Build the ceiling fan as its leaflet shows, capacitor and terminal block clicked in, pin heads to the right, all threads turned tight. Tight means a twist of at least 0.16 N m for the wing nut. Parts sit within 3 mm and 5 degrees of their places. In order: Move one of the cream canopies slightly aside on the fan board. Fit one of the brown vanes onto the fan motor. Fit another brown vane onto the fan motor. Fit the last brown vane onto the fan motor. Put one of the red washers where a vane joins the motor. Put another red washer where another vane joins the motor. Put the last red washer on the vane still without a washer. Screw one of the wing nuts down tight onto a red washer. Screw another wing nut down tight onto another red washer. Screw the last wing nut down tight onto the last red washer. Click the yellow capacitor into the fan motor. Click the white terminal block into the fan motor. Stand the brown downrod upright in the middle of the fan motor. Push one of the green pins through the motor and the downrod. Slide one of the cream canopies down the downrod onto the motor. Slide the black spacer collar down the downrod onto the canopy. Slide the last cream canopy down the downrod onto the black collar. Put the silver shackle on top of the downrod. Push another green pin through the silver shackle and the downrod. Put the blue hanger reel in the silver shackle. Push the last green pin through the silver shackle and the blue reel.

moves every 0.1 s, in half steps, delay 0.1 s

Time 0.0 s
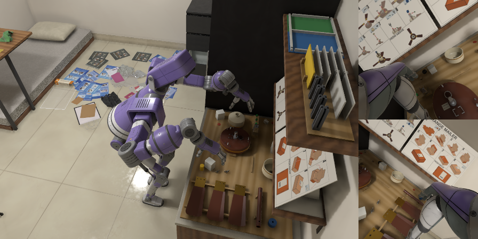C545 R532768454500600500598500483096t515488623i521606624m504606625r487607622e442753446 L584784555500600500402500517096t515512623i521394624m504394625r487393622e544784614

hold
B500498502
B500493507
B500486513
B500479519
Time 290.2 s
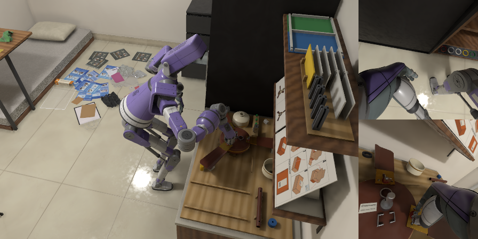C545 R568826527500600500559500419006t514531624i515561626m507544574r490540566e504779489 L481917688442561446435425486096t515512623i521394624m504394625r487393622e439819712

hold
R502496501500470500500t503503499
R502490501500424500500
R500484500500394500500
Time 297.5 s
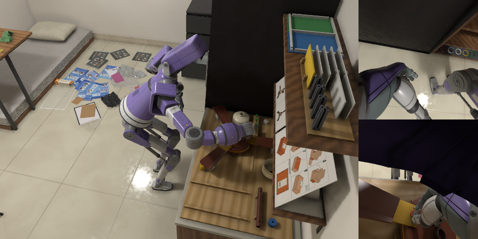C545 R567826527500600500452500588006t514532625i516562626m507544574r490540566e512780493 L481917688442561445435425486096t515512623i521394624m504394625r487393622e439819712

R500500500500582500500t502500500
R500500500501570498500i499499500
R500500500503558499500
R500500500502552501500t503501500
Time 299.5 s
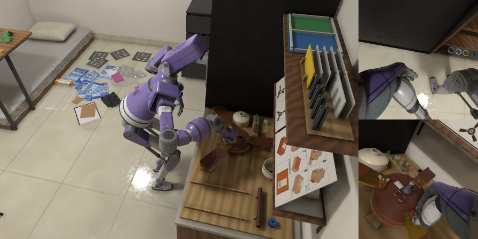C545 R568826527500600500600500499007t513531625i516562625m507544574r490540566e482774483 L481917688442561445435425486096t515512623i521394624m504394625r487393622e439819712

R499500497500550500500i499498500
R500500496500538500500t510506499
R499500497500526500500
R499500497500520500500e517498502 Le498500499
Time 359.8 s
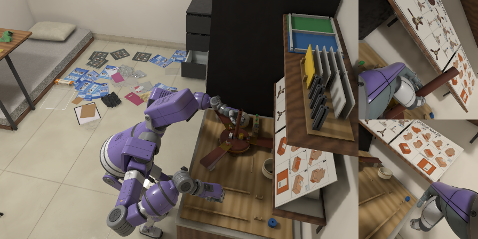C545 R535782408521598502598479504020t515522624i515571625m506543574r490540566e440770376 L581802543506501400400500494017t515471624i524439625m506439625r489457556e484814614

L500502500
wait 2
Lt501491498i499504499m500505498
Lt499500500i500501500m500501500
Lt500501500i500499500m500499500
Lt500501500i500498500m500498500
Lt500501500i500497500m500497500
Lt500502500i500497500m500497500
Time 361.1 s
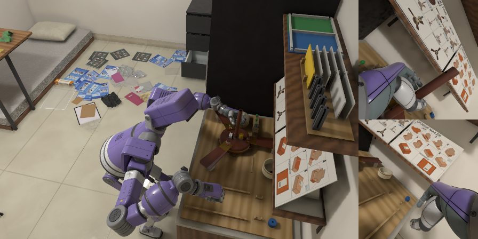C545 R535782408521598502598479504020t515522624i515571625m506543574r490540566e440770376 L581803543506501400400500494035t515479625i524429625m507428626r489458559e484814614

hold
Lr500501504
hold
hold
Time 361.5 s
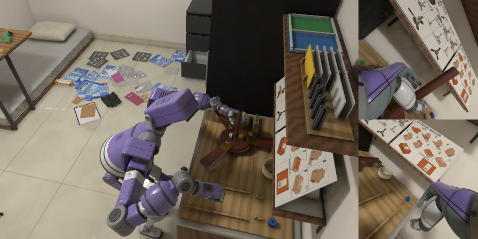C545 R535782408521598502598479504020t515522624i515571625m506543574r490540566e440770376 L581803543506501400400500494041t515481625i524425625m507425626r490460565e484814614

L498488512
L498476524
L499474527
L499478522
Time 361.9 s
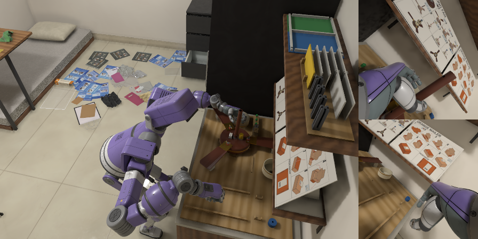C545 R535782408521598502598479504020t515522624i515571625m506543574r490540566e440770376 L581799546506501400400500494041t515481625i524425625m507425626r490460566e483813615

L500486513
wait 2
L500500500
hold
Lt500503500i499495501m499504498
Lt500513501i497485502m498518487
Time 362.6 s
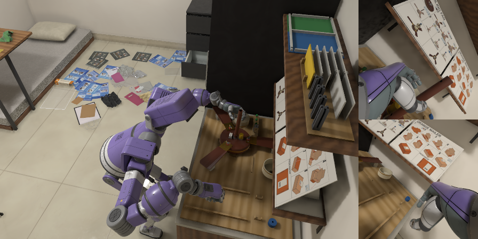C545 R535782408521598502598479504020t515522624i515571625m506543574r490540566e440770376 L581797549506501400400500494041t515481625i524425625m507425626r490460566e483812616

Lt500523500i495476500m499529467
Lt500526498i494476497m500524458
Lt500519497i494484496m501512465
hold
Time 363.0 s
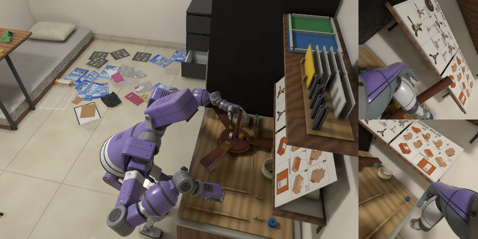C545 R535782408521598502598479504020t515522624i515571625m506543574r490540566e440770376 L581797549506501400400500494059t515502625i519402626m505454593r490460566e483812616

Lm501500493
Li500499500
hold
hold
hold
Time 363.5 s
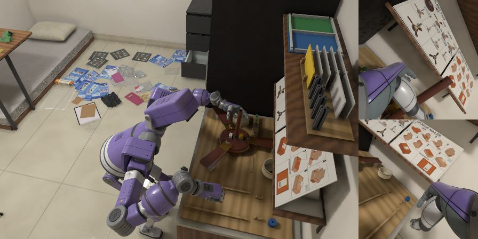C545 R535782408521598502598479504020t515522624i515571625m506543574r490540566e440770376 L581797549506501400400500494072t515512623i515394623m506456575r490460566e483812616

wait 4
L514502517506500489500t500488502i499512502e508508493
L526502532509500480500t500484501i499517500e518522483
L523502533513500475500t501483496i500516496e516522484
L514500528518498476500t500487490i500512489
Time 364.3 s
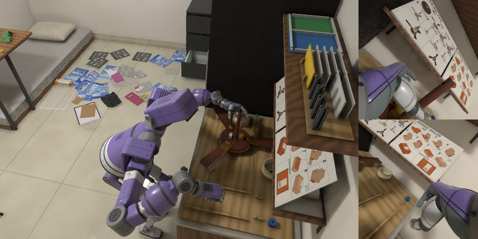C545 R535782408521598502598479504020t515522624i515571625m506543574r490540566e439770376 L583797552506504400400507494057t515503624i515405625m506456575r490460566e485814614

L506496526526496473500t501488484i501512484
L500496525534494471500t501491487i502511488
L497496521542490468500t501489492i502510494
L497496514548488467500t501489497i501509499
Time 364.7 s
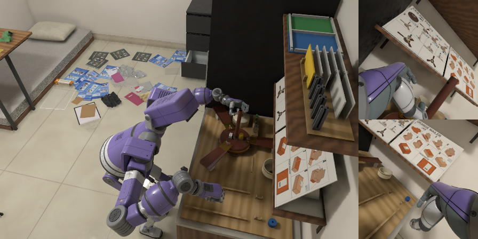C545 R535782408521598502598479504020t515522624i515571625m506543574r490540566e439770376 L585798558511521403404528495031t516485610i516423609m506456575r490460566e486815613

L504498509549488468500i500506500
L514504508551490469500t500498500i500504500
L528510504552490467500t500501500e511462517
L538514500548490469500t500501500e518458517
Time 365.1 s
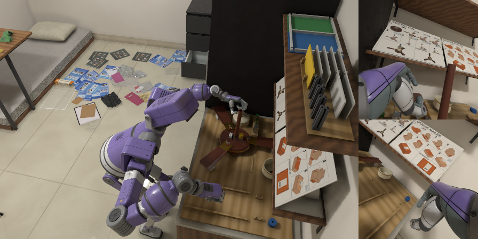C545 R535782408521598502598479504020t515522624i515571625m506543574r490540566e439770376 L587799561528550418414551502016t517475607i517432608m506456575r490460566e484810616

L544520503543486480500t500501499i500501499e519446519
L543524512534480491500t500497499i501504498m500500498r500500499
L535526519520476504500t500498500i500500499m500500499r501500500
L527526522511474513500t500497499i500502499
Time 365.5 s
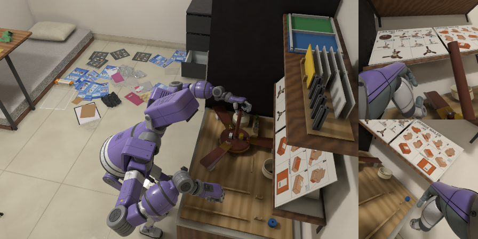C545 R535782408521598502598479504020t515522624i515571625m506543574r490540566e440770376 L596804563544568441422561512016t517476606i517434607m506456574r490460566e488798621

L523524521508476515500t500499500i499498501m500500501r500500501
L523524524506474515500
L526524528505470516500
L529526530503468520500i500499500
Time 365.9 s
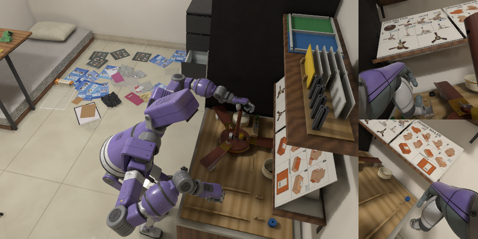C545 R535782408521598502598479504020t515522624i515571625m506543574r490540566e440770376 L602810569546576454415552501014t517474606i517433608m506456574r490460566e491788622

L529524530503470520500
L528526529502472517500
L525524525500474516500
L524524522500474516500
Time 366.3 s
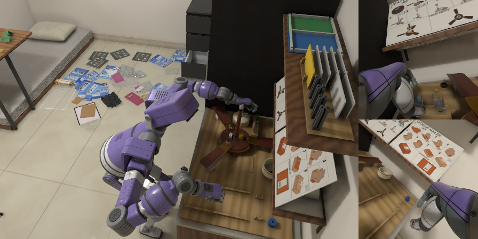C545 R535782408521598502598479504020t515522624i515571625m506543574r490540566e440770376 L608815575544583466410540482014t517474606i517432608m506456574r490460566e497794620

L527526526499472518500
L528528529498470520500
L529528527497470519500
L529528527497470519500
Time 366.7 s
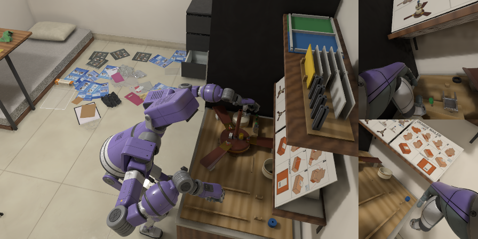C545 R535782408521598502598479504020t515522624i515571625m506543574r490540566e440770376 L613821581538588473411527463014t517474606i517432608m506456574r490460566e504801614

L531530531494468519500
L534532534491466520500
L530530532492468519500
L526526528493472517500
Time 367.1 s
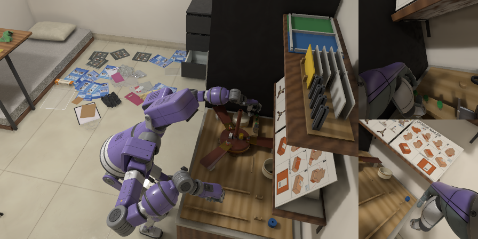C545 R535782408521598502598479504020t515522624i515571625m506543574r490540566e440770376 L619828588531592476420512442014t517474606i517432608m506456574r490460566e514806606

L520520522493478512500
L516518518493482508500
L510512510497490505500
hold
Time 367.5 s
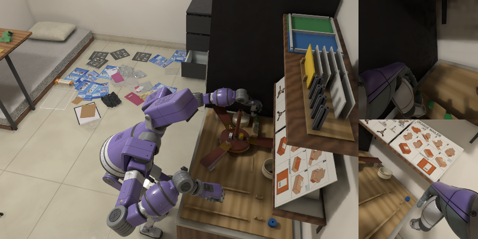C545 R535782408521598502598479504020t515522624i515571625m506543574r490540566e440770376 L624833593526594476430500428014t517474606i517432608m506456574r490460566e521807599

hold
hold
L500512500501498498500
L500524500
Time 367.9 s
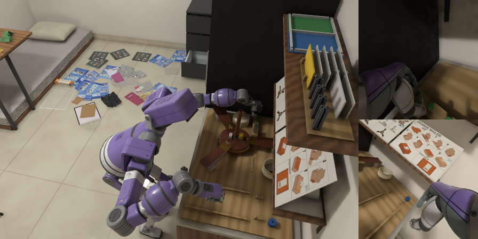C545 R535782408521598502598479504020t515522624i515571625m506543574r490540566e440770376 L624833594525594476431500427014t517474606i517432608m506456574r490460566e522806598

L500528500
L500522500
L500512500
hold
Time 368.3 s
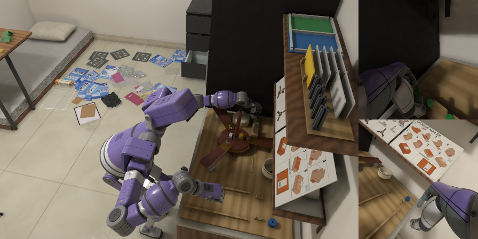C545 R535782408521598502598479504020t515522624i515571625m506543574r490540566e440770376 L624838594526594476432500427014t517474606i517432608m506456574r490460566e521809598

hold
L500500500t500498500i500503500
Lt501495500i501505500
hold
Li500505500
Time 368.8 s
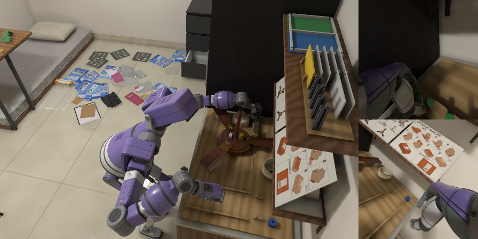C545 R535782408521598502598479504020t515522624i515571625m506543574r490540566e440770376 L624839594526594476432500427010t517471606i518436608m506456574r490460566e521809598

Li500505500
Lt500499500i501505500
Lt500498500i501505500
Lt500497500i501505500
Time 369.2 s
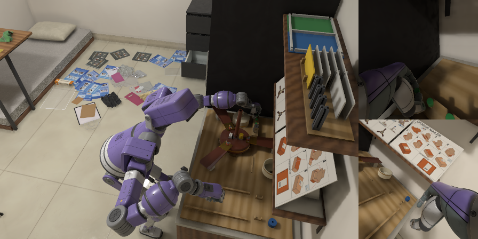C545 R535782408521598502598479504020t515522624i515571625m506543574r490540566e440770376 L624839594526594476432500427005t518468606i519441608m506456574r490460566e521809598

Lt500500499i500501500
Lt500498499i500502498m500500498r500500498
Lt500496498i500504497m500500497r500500497
Lm500500497
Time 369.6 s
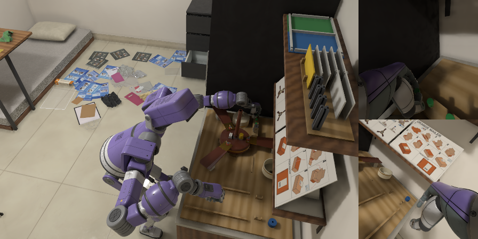C545 R535782408521598502598479504020t515522624i515571625m506543574r490540566e440770376 L624839594526594477432500427003t518468606i519442608m507456573r490460565e521809598

Lt500496498i501506497m500500497r500500497
L500500500m500500497r500500497
Lm500500497
L500498500m500500497r500500497
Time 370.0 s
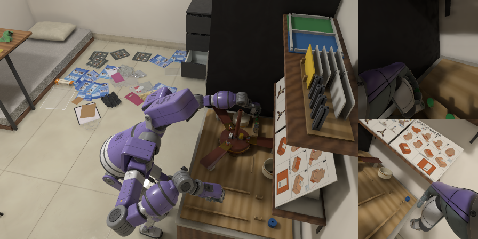C545 R535782408521598502598479504020t515522624i515571625m506543574r490540566e440770376 L624839594526594477432500427002t518467606i518442608m507456569r490460561e521809598

L500480500
L500460500m500500497r500499497
L494450499501502503500
L483452498501508507500m500500497r500499498
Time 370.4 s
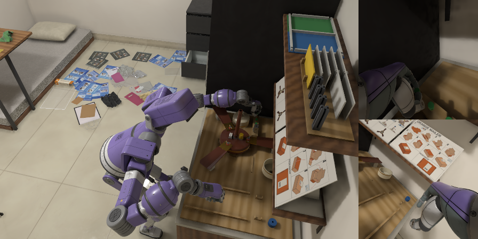C545 R535782408521598502598479504020t515522624i515571625m506543574r490540566e440770376 L624833594526594477432500427002t518466606i518442608m507456566r490459558e522807598

L464452492502516513500e491472525
L444454486504526518500e484468534
L435456481505530521500m500499499r500499499
L435456478505532521500
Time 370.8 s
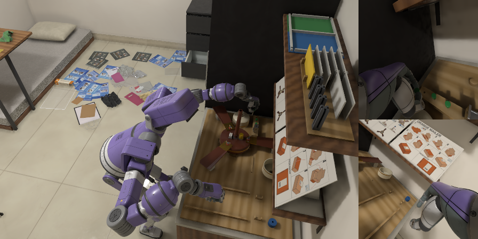C545 R535782408521598502598479504020t515522624i515571625m506543574r490540566e440770376 L615823591513596476422495437002t518466606i518442608m507456564r490458557e520802603

L434456475507532520500
L434458475507532520500
L440462476509528516500
L446466478510526515500
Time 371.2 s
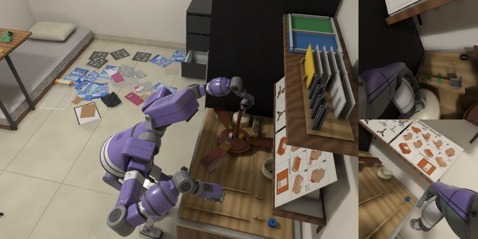C545 R535782408521598502598479504020t515522624i515571625m506543574r490540566e440771376 L600814586494598481411486456003t518466606i518442608m507455563r490457556e517796608

L435462469515532515500
L422454460520538513500e493472512
L412448452525542513500e489454519
L406446447526544514500e496436516
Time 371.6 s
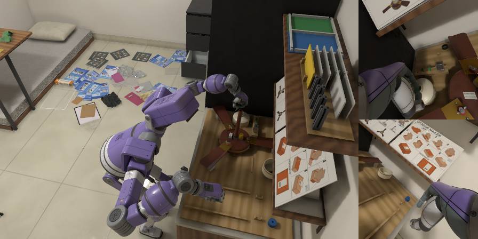C545 R535782408521598502598479504020t515522624i515571625m506543574r490540566e440770376 L585805579482598497404482477003t518466606i518442608m507455563r490457556e515792611

L404450443530544512500e503442506
L406454438532542508500e513448498
L417462439531538506500e518440492
L432470445528532504500e515430492
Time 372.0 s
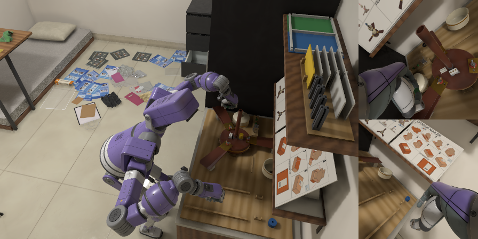C545 R535782408521598502598479504020t515522624i515571625m506543574r490540566e440770376 L565795568479594526403478503003t518466606i518442608m507455563r490457556e515779613

Re496498500 L440476447525528500500e514422487
L442482439529528497500e522414471
L443488428531530497500e534404450
L445492420537530495500e545396429
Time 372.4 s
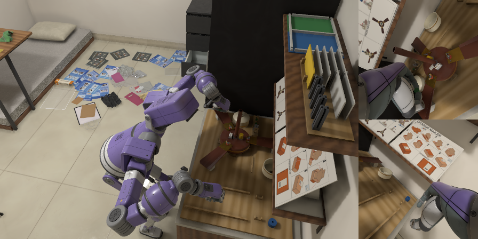C545 R535782408521598502598479504020t515522624i515571625m506543574r490540566e440770376 L552790556488586550405476519003t518466606i518442608m507455563r490457556e519763609

L457506415540528494500e556400396
L475520416538524493500e558416377
L494530426532518495500e551444382
L513540439527514496500e542472393
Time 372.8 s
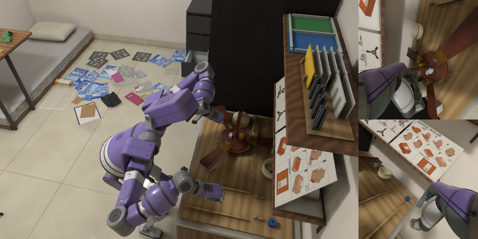C545 R535782408521598502598479504020t515522624i515571625m506543574r490540566e440770376 L545791539504568573408473530003t518466606i518442608m507455563r490457556e531743589

L535558444527512501500e538488393
L554572447529510505500e531494392
L569580458528508506500e528512402
L573576471526504507500e528534424
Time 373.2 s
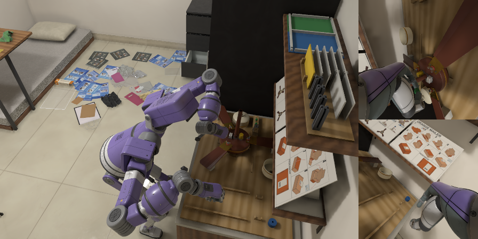C545 R535782408521598502598479504020t515522624i515571625m506543574r490540566e440770376 L554804528509550586411465530003t518466606i518442608m507455563r490457556e539739564

L563562484519502506500e522536451
L554554493513502505500
L556552498512502507500
L558552502514500508500
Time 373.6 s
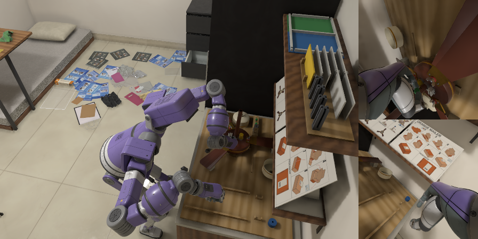C545 R535782408521598502598479504020t515522624i515571625m506543574r490540566e440770376 L568817526507538592413456525003t518466606i518442608m507455563r490457556e544746551

L551544503512500507500
L535530503507500504500
L517516502504502502500
L504504502
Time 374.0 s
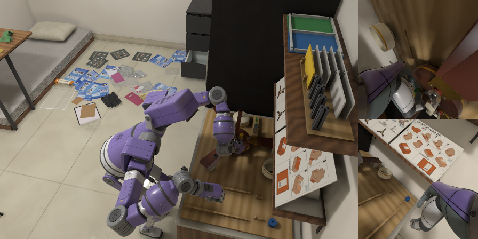C545 R535782408521598502598479504020t515522624i515571625m506543574r490540566e440770376 L577825526505530595415451520003t518466606i518442608m507455563r490457556e547754546

hold
hold
L502500508500496500500
L505502516501494498500
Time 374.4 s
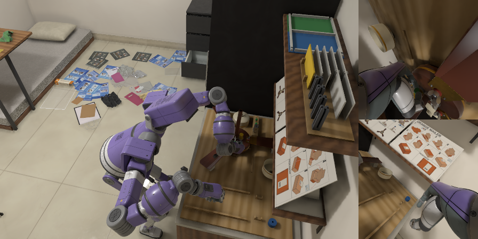C545 R535782408521598502598479504020t515522624i515571625m506543574r490540566e440770376 L577825527506530595416451521003t518466606i518442608m507455563r490457556e547754546

L504502518501494498500
L502500513
hold
hold
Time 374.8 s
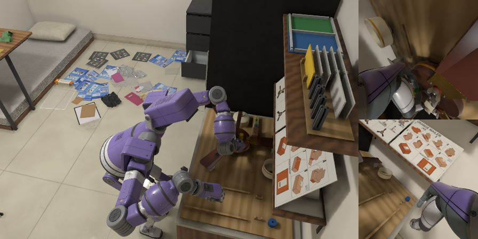C545 R535782408521598502598479504020t515522624i515571625m506543574r490540566e440770376 L578825530503530595415451518003t518466606i518442608m507455563r490457556e547755548

L500500500t499497499r500499500
hold
L501500503
L502500508
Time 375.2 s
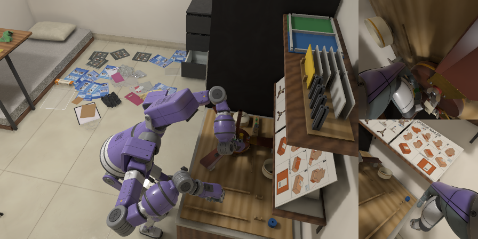C545 R535782408521598502598479504020t515522624i515571625m506543574r490540566e439770376 L578825530503530595415451518003t517467606i518442608m507455563r490457556e547755548

L504500518
L507500524
L508500527t501497499i500503500
L506500526t501497499i500501500e497492519
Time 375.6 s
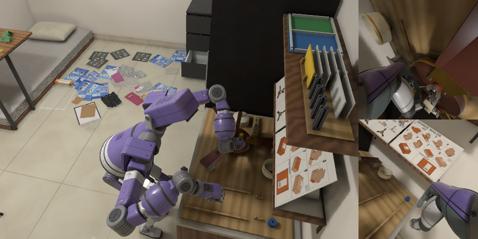C545 R535782408521598502598479504020t515522624i515571625m506543574r490540566e440770376 L579825534503530595415451518000t517464605i519447605m507455563r490457556e547754551

L505500525t501500501i500499502m500501511r500503510e497492514
Lt500497502i500502502
L503500504t500497501
Lt500496500
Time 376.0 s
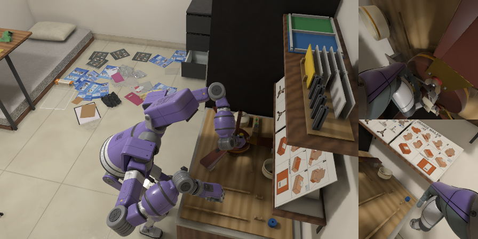C545 R535782408521598502598479504020t515522624i515571625m506543574r490540566e439770376 L579825538503530595415451518000t518462606i519448608m507456573r490460565e547753555

Lt500499499i500501499
Rt500501500i500501500 Lt500498499i500503498m500500499r500500499
R506504515500498500500t500502500i500500501 L499488493m500500497r500500497
R516510534501494503500t501516496i502486497m500500498r500500499 L500472479
R526518553501490503500t500502500i500498500m499500500r500501500 L495450468495506497500m500500497r500500497
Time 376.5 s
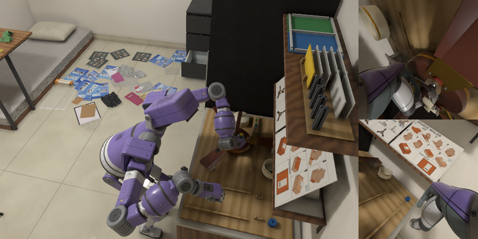C545 R536782409521598502598479504020t515523624i515572625m506543574r490540566e440770376 L580824537503530595415451518000t517461606i519449608m507456573r490460565e547753555

R530520562503488504500t500509498i501491498m500500499 L490434460485512494500m500500497r500499498
R529520564503488504500t499494502i499504502m500500501r500500501 L484414457475520491500r500499498e474440531
R527518563501488503500i499503501 L481398455466528488500e462430552
R524518556501490503500 L478392456461532488500e463450573
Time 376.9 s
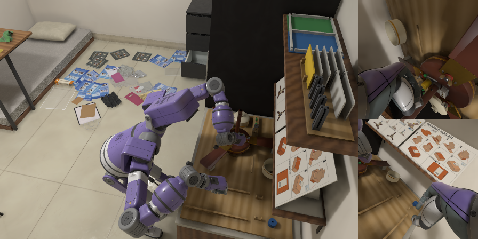C545 R542786421518598505598482512007t516531623i516564624m506543573r490541566e453773376 L578811529513539591415457530000t517461606i519449608m507456569r490459561e543744557

R523516554501490503500t500497500 L477388458458534489500e468480588
R527518556501490503500 L482386463456536492500e478514595
R529518556501490503500 L484388471455536494500e482534592
R529518559501490503500 L486390479453536495500e481544585
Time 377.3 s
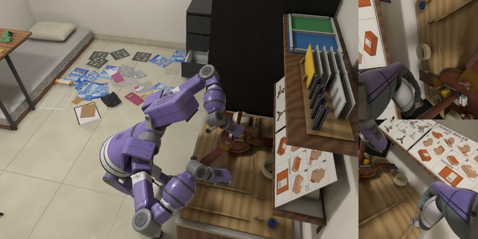C545 R547790434515599507597484520015t515526624i515568625m506543574r490540566e466775377 L574787518538562568424479562000t517461606i519449608m507456569r490459561e536738574

R528518558501490503500 L490390485451536498500e480548578
R526516557502490501500 L494396494451536503500t500498499
R526518553501490503500 L496402503450536505500
R525518555503490504500 L498406512449534506500
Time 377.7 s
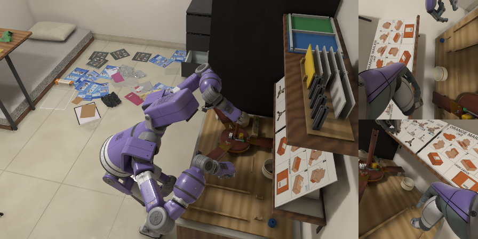C545 R552794446513599508595485527016t515525624i515568625m506543574r490540566e479778381 L572764513553579530444506582000t517461606i519449608m507456569r490459561e531747591

R527518556501490503500e551508523 L500412521447530510500
R528518558501490503500e550504525 L501420528446528512500i501502499
R528518558501490503500 L500428534446524512500
R528518558501490503500 L501442537452518513500
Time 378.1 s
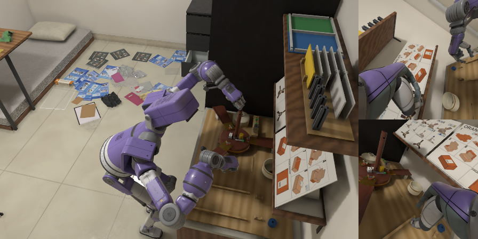C545 R558798458509599510593488534016t515525624i515568625m506544574r490540566e491779387 L572745515551585485462537585000t517461606i519449608m507456569r490459561e523754603

R525518555501490503500 L499456531462514511500
R524516552501490503500 L499464527466510509500
R525518555501490503500 L495466529463508509500
R527518560501490503500 L491462538455506512500
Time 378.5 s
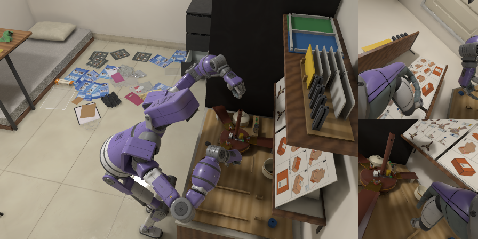C545 R563801471506599511591490541016t515525624i515568625m506544574r490540566e501781394 L571734521541579454468559574000t517461606i520449608m507456568r490459561e517760610

R528518561501490503500 L486458542449506513500
R528518558501488503500 L481458540447504514500
R527516556501488503500 L477462533448502513500
R524516552501490503500e533498540 L480470523459500509500i500501499
